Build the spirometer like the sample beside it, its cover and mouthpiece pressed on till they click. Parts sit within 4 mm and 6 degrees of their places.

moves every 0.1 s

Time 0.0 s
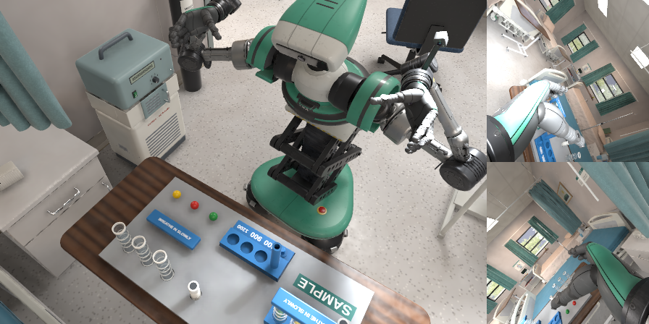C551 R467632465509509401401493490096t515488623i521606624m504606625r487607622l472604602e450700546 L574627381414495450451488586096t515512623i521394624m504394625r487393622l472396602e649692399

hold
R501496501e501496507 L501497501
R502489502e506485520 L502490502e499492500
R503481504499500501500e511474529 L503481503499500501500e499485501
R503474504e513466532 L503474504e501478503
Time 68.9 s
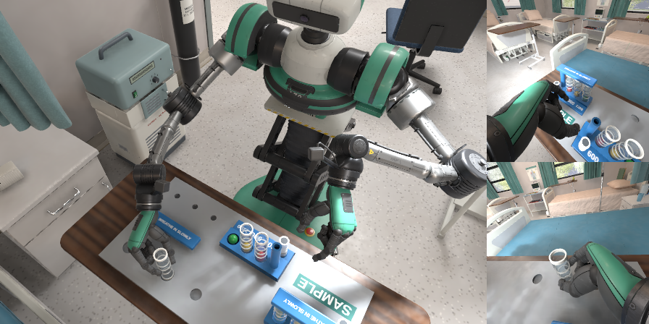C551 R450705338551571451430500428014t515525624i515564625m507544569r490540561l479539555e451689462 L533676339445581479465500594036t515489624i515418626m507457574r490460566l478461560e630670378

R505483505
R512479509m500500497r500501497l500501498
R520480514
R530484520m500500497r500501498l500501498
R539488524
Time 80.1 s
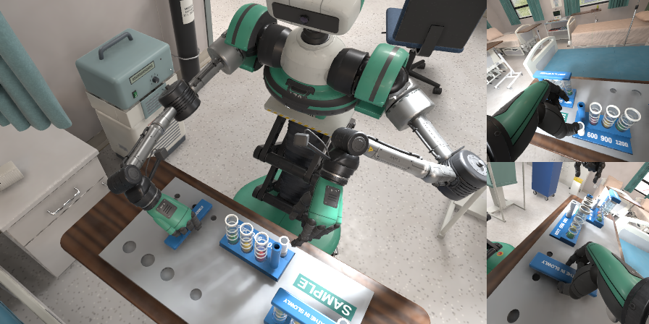C551 R462710370515596522583500444025t515519625i514572626m506545563r490543556l478542551e452673450 L524674348456590500510504599033t515486625i515420626m506457574r490460566l478461560e626669376

R498484503500502499500t501492500i501510500m500499505r500499502l500500503 L476494519499532487500m501500500
R495481506500506498500t500495500i500508500m500500506r500498506l500499504e489497511 L474495519498532488500
R492482510501511497500i500504500m500500506r500499504l501498506 L471496519498533490500
R487484516501516495500m500500506r500499507l501498503 L466497518496533492500
R484486520502521493500m500499505r500499505l501500502 L462498518495533494500
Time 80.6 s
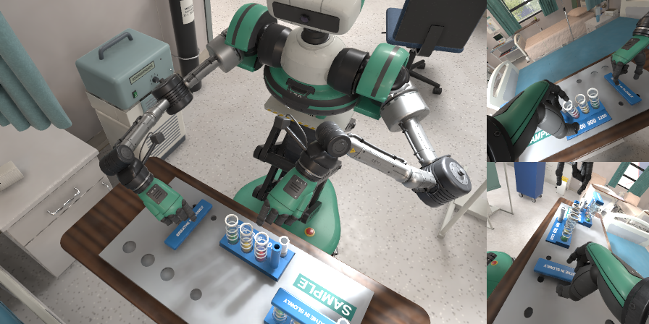C551 R458702375523595519571497430035t515513625i515580626m506544572r490541563l478540557e446674457 L510672358479597515563502577033t515486625i515420626m507457574r490460567l478461560e613668371

R481488523502524491500r500499503l500500502 L459499517494534495500
R481488523503525491500r500500502 L457500517494534496500
R481489524503525491500 L456500516494534497500e458494496
R482488524503525491500 L457501516494534497500
R482489525502525491500l501499501 L458504515494534497500
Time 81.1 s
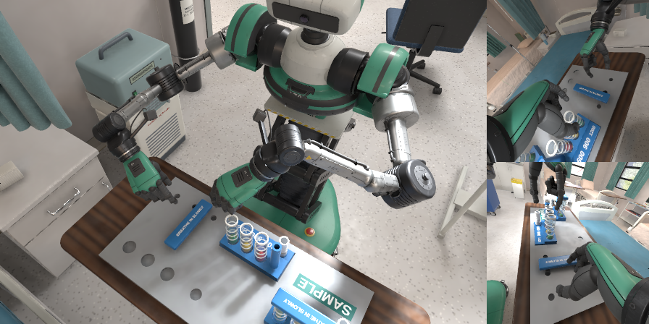C551 R449696386543590508532493406034t515513625i515580626m506544574r490540566l478540559e437680479 L489672366495599512596501527033t515486625i515420626m507457574r490460567l478461560e591667368

R482489525502525492500 L459509514495534498500
R482489525503525492500e491496548 L460518510496534499500
R482489524503526491500e493491548 L463526506498534499500
R482489524503526491500 L465534503499533500500
R483490524502525491500 L467537502499532500500
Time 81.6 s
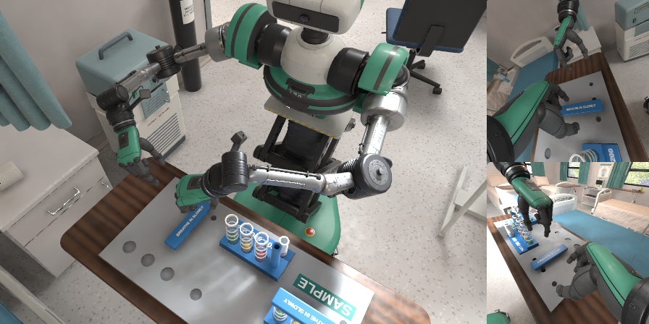C551 R441690398554583488485495401034t515513625i515580626m506544574r490540566l479539560e433678504 L470684370503600509595500468033t515486625i515420626m507457574r490460567l478461560e568666373

R485491522502522492500 L472539502499527500500
R487492519502519494500 L477536502499521501500
R491493513502513496500 L486530501500512501500
R496496508501508497500 L492522501500506500500
R499498504500504498500 L497513500499502500500
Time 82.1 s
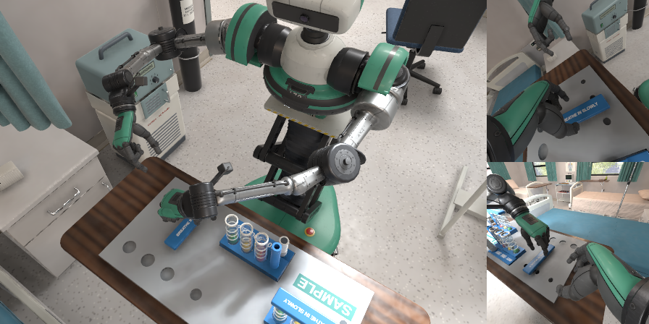C551 R436687405556579475460499408034t515513625i515580626m506544574r490540566l479539560e433671519 L460700371506600508582500443033t515486625i515420626m507457574r490460567l478461560e552666382

L499506500
hold
hold
hold
L502503499
L503508499
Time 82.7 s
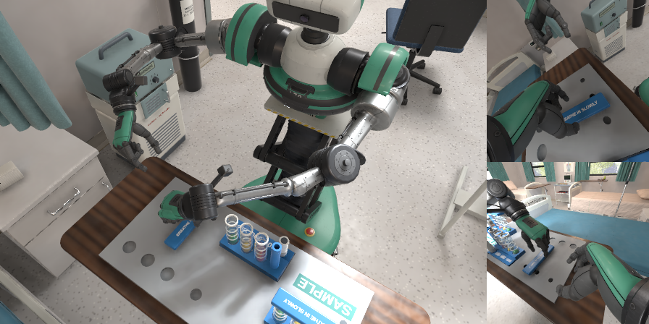C551 R436687405556579475460499409034t515513625i515580626m506544574r490540566l479539560e433670520 L461701371505600507583499444033t515486625i515420626m507457574r490460567l478461560e552667382

L503513499
L502515500t500497500i500503500
L501514501t500495500i500505500
L501511501i500505500
L501505500500501501500t500496500i500506500
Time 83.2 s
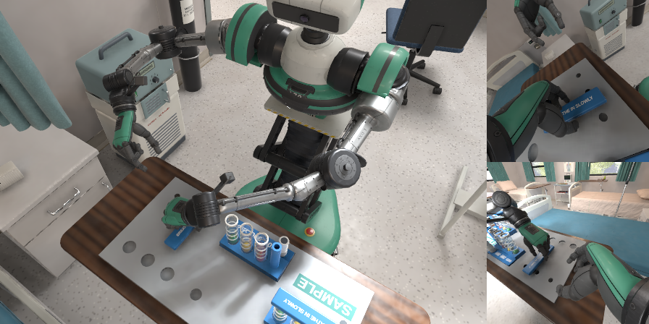C551 R436687405556579475460499409034t515513625i515580626m506544574r490540566l479539560e433670520 L462708371505600507583500444027t515482625i515424626m507457574r490460567l478461560e553670382

Lt500496500i500506500
Lt500496500i500506500
Lt500496500i500507500
Lt500499499i500503499
Lt501488498i502512497m500500499r500500498l501500499
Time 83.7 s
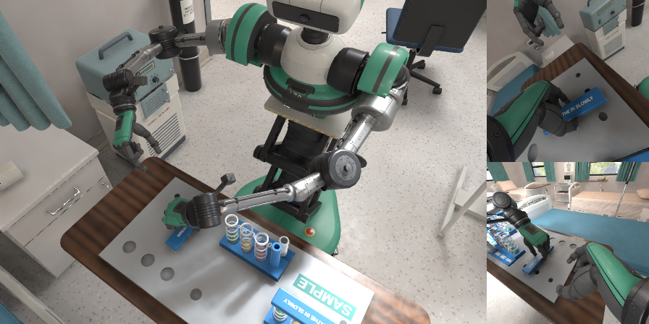C551 R436687405556579475460499409034t515513625i515580626m506544574r490540566l479539560e433670520 L462708371504600507582500443022t515480624i515430626m507457574r490460566l478461560e554671382

Lt502477494i503522493m500500497r500500497l501500497
Lt503470491i504527490
L500499501t502471491m500500497r500500497l501500497
L500496501i504528490m500500497r500500497l500500498
L500493500500499500500m500500497r500500497l500500498
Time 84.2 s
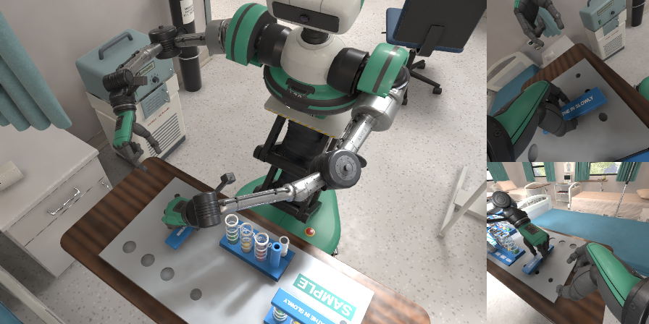C551 R436687405556579475460499409034t515513625i515580626m506544574r490540566l479539560e433670520 L461707371504600507582500443019t515478624i515431625m507457570r490460562l479461555e554671382

L500485500500497500500m500500497r500500497l500500498
L500478500500494500500
L501469499500487500500m500500497r500499497l500499498
L501464499500480500500e517491487
L501459499500474500500m500500497l500499498
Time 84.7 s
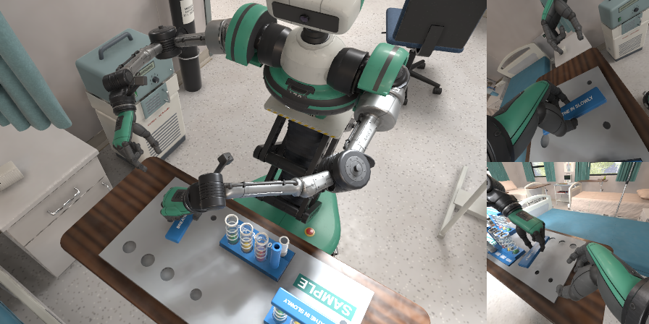C551 R436687405556579475460500409034t515513625i515580626m506544574r490540566l479539560e433670520 L462694371503600508593500463019t515478624i515431625m507457565r490459558l479460553e558668379

L502458499500470500500m500499498r499499498
R500499500 L507460497500468501500
L513466494500467501500
L522475489501467500500m500499499r500498499l500499499
L531484485501467500500
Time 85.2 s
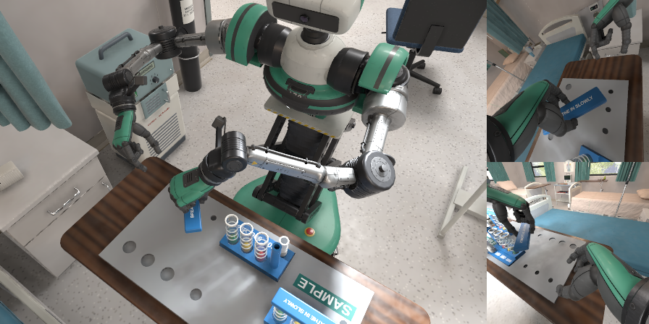C551 R436687405556579475460499409034t515513625i515580626m506544574r490540566l479539560e433670520 L468677367498600508598500519020t515478624i515431625m507455563r490458556l478459551e569663373

L540491482500467500500
L544496480500467500500
L545498479501467500500
L545498479501468499500e533497495
L541499481500471499500e529496496
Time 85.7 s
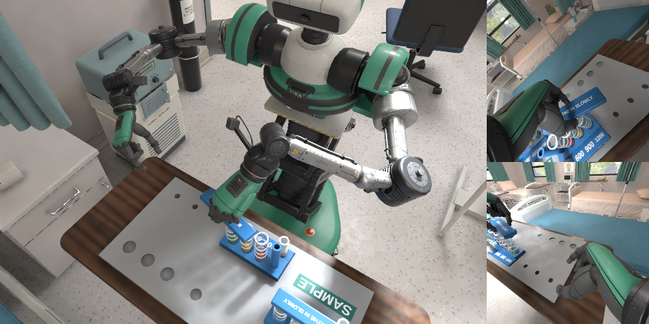C551 R436687405556579475460499409034t515513625i515580626m506544574r490540566l479539560e433670520 L490675357494600506572500569020t515478624i515431625m507455563r490457556l478458551e587664368

L537500482500476499500e525497498
L529503485500484499500
L522503487500492499500
L515505491500497499500
L509504494
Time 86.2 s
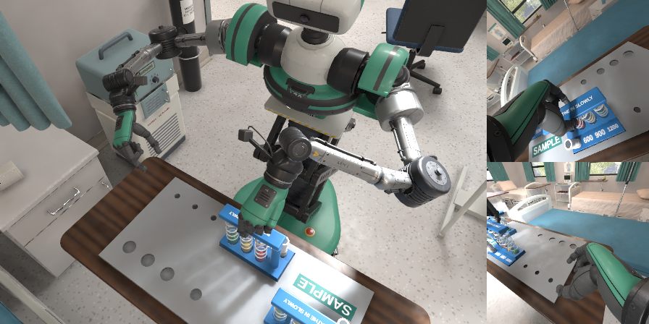C551 R436687405556579475460499409034t515513625i515580626m506544574r490540566l479539560e433670520 L502677350493600504557500582020t515478624i515431625m507455563r490457556l478458551e598664368

L504503497
L502501499
hold
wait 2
L500501500501500500500
L500502501501500501500
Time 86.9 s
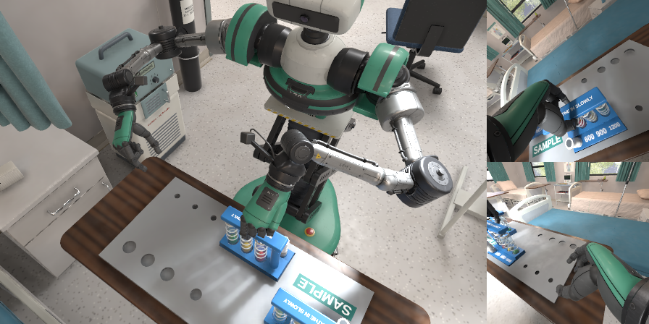C551 R436687405556579475460499409034t515513625i515580626m506544574r490540566l479539560e433670520 L503678349493600505557499582020t515478624i515431625m507455563r490457556l478458551e599664368

L501504501501501501500
L501505501501501501500
L501507500
L500507500
L500508500
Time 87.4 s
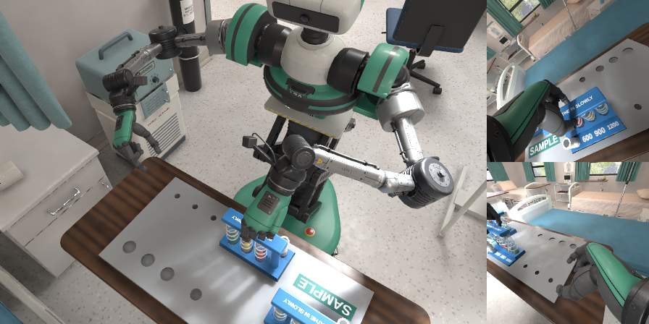C551 R436687405556579475460499409034t515513625i515580626m506544574r490540566l479539560e433670520 L503681350492599506558499582020t515478624i515431625m507455563r490457556l478458551e601666368

L500508501
L500509501
L500513500
L500515500
L500516500
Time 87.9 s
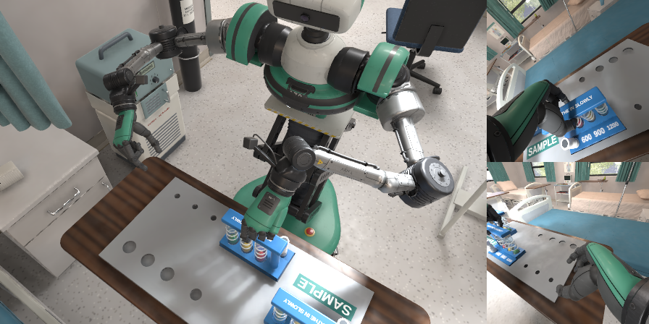C551 R436686405556579475460499409034t515513625i515580626m506544574r490540566l479539560e433670520 L503682350491599505557501582019t515477624i515431625m507455563r490457556l478458551e601667369

hold
hold
hold
L500511500
L500507500
L500503499
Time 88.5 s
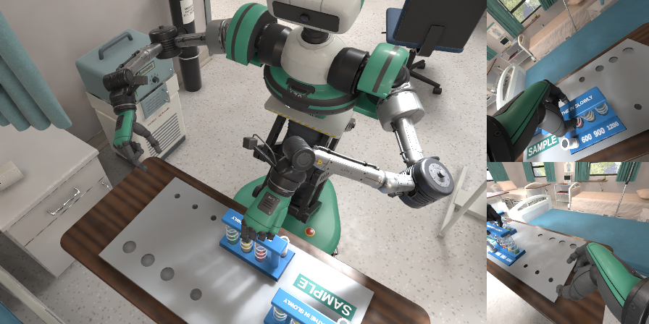C551 R436687405556579475460499409034t515513625i515580626m506544574r490540566l479539560e433670520 L503682350492599506557500582020t515478624i515431625m507455563r490457556l478458551e601667369

L500499500
L500497500
L500497500
hold
hold
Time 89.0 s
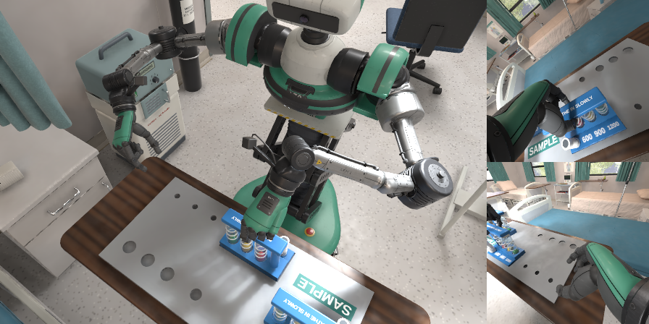C551 R436687405556579475460499409034t515513625i515580626m506544574r490540566l479539560e433670520 L503681350492600506557499582020t515478624i515431625m507455563r490457556l478458551e600666369

hold
hold
hold
L500500500t502478494i504521493
L500501501t500492499i501507499
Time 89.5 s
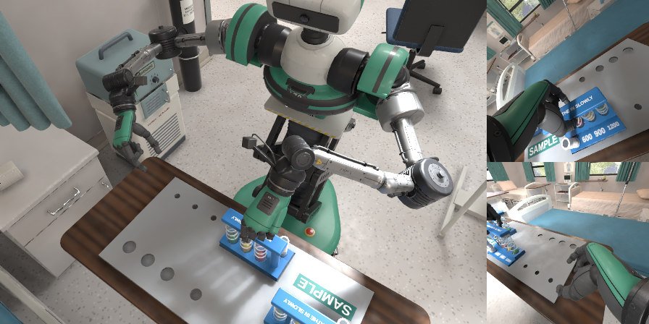C551 R436687405556579475460499409034t515513625i515580626m506544574r490540566l479539560e433670520 L503681350492600506557499582020t515478624i515431625m507455563r490457556l478458551e600666369

Lt500501500i499500500
Lt500501500i499499500
L501497500t500501500i500498500
L501493500t500502500i500498500
L502487499t500505500i500495500m500501502r500501501l500501501
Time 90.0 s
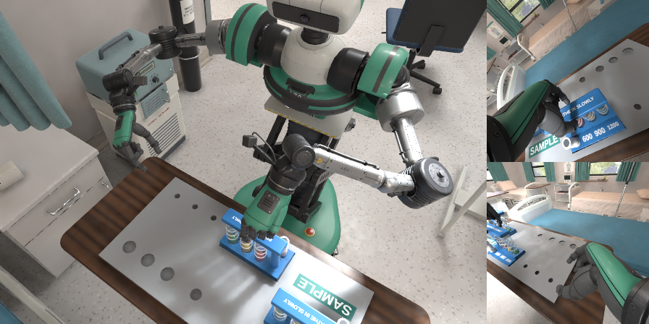C551 R436687405556579475460499409034t515513625i515580626m506544574r490540566l479539560e433670520 L503680350492600506557499582025t515481624i514428625m507455563r490457556l478458551e600666368

L504482499501499502500t500509500i500490500m500501505r500501502
L510479497502496505500t500509500i500489500m500502507r500502506l501502505
L518480494503494507500m500501507r500501504l501501504
L526483490504492510500m499500506r500501507l501502504e530498504
L532486488506490513500i501499500l500501504e539499507
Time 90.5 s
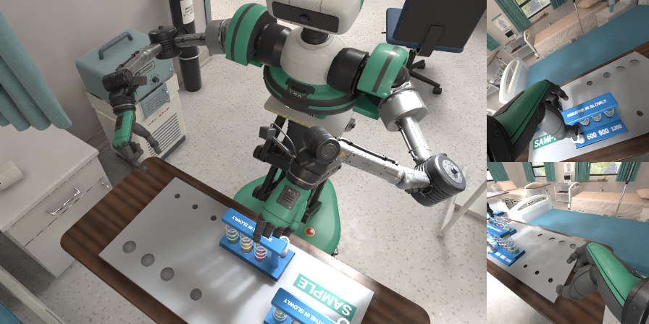C551 R436687405556579475460499409034t515513625i515580626m506544574r490540566l479539560e433670520 L511670347480597510549502587039t515491624i514416625m506457573r490459563l479461556e607664369

L535487488506488515500r500501504l500500504
L536487488506488515500m500500501
L535487488506489515500
L535488488506489514500
L532489489506489513500
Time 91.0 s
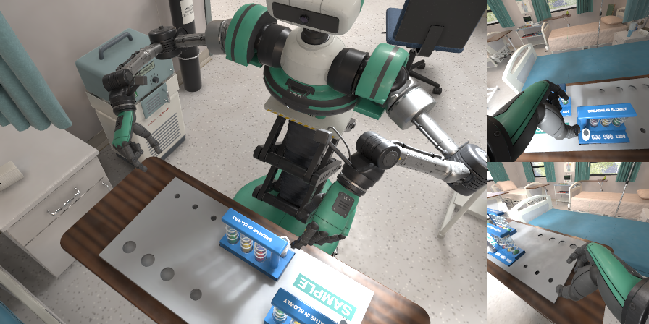C551 R436687405556579475460499409034t515513625i515580626m506544574r490540566l479539560e433670520 L528664341453587513530502595040t515491624i515416626m506457574r490460566l478461559e629664376

L528490490505491512500
L520492493503493509500
L513495496502496505500
L506497498501498502500
hold
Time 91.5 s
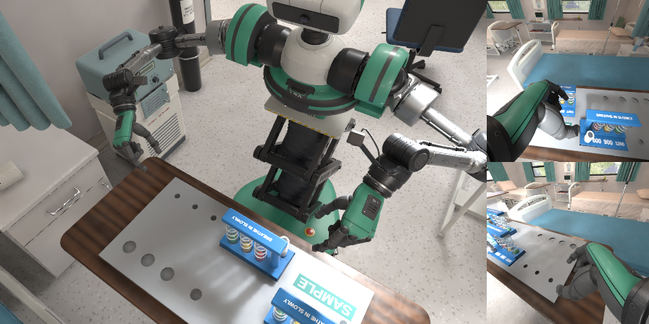C551 R436687405556579475460499409034t515513625i515580626m506544574r490540566l479539560e433670520 L535661338443581512521500598040t515491624i515416626m506457574r490460566l478461559e640660383

hold
hold
hold
hold
hold
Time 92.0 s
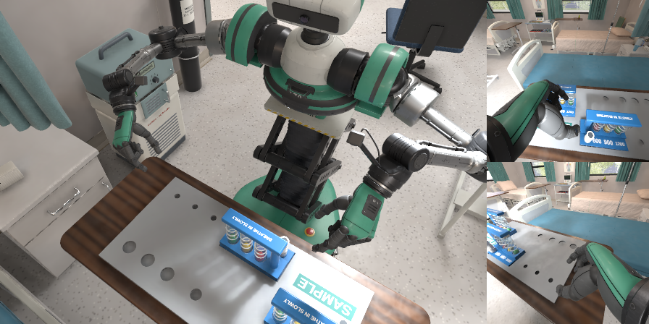C551 R436687405556579475460499409034t515513625i515580626m506544574r490540566l479539560e433670520 L535661338443581512521500598040t515491624i515416626m506457574r490460566l478461559e640660383

hold
hold
hold
hold
hold
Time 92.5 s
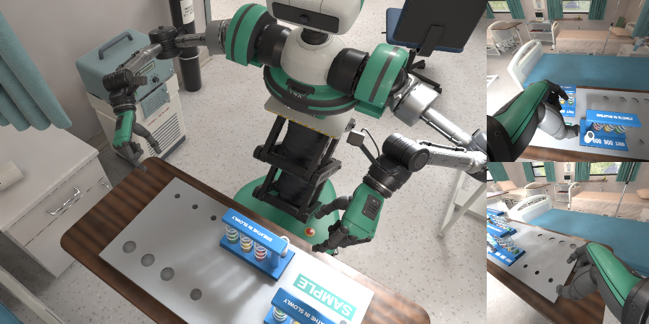C551 R436687405556579475460499409034t515513625i515580626m506544574r490540566l479539560e433670520 L535661338443581512521500598040t515491624i515416626m506457574r490460566l478461559e640660383

done
